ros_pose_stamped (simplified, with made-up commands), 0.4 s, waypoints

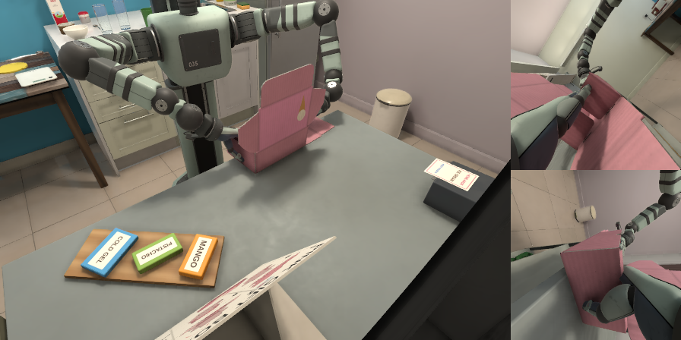R 530 -43 848, 48 20 -86, -23 97 9, 4, tips 12 29 104, 16 45 104, 3 47 103, -10 47 102. L 463 180 824, 13 -53 -84, -17 82 -54, 26, tips 47 -87 63, 23 -121 80, 4 -129 85, -14 -120 83. Base. Camera 1152 -326 1379, -68 35 -65, 48 88 -3
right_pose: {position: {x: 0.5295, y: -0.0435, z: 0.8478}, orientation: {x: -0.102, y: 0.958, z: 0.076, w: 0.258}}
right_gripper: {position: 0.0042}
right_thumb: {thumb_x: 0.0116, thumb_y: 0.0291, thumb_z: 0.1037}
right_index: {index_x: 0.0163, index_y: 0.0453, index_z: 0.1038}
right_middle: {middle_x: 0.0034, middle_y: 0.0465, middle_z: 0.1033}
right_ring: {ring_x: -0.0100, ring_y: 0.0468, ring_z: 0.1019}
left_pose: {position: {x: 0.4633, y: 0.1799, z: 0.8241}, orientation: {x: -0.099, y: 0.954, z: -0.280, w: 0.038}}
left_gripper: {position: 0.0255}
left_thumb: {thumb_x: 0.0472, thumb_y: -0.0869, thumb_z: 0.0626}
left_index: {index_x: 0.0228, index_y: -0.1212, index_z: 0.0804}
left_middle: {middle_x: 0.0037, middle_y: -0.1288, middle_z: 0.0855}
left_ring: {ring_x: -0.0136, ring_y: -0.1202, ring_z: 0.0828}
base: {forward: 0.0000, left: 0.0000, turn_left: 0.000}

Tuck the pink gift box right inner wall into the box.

right_pose: {position: {x: 0.5307, y: -0.0407, z: 0.8492}, orientation: {x: -0.106, y: 0.955, z: 0.083, w: 0.264}}
right_gripper: {position: 0.0000}
right_thumb: {thumb_x: 0.0160, thumb_y: 0.0574, thumb_z: 0.0899}
right_index: {index_x: 0.0165, index_y: 0.0339, index_z: 0.0986}
right_middle: {middle_x: 0.0036, middle_y: 0.0431, middle_z: 0.1016}
right_ring: {ring_x: -0.0100, ring_y: 0.0429, ring_z: 0.1000}
left_pose: {position: {x: 0.4583, y: 0.1841, z: 0.8022}, orientation: {x: -0.104, y: 0.961, z: -0.253, w: 0.028}}
left_gripper: {position: 0.0100}
left_thumb: {thumb_x: 0.0472, thumb_y: -0.0869, thumb_z: 0.0625}
left_index: {index_x: 0.0317, index_y: -0.1033, index_z: 0.0953}
left_middle: {middle_x: 0.0037, middle_y: -0.1285, middle_z: 0.0858}
left_ring: {ring_x: -0.0206, ring_y: -0.1095, ring_z: 0.0922}
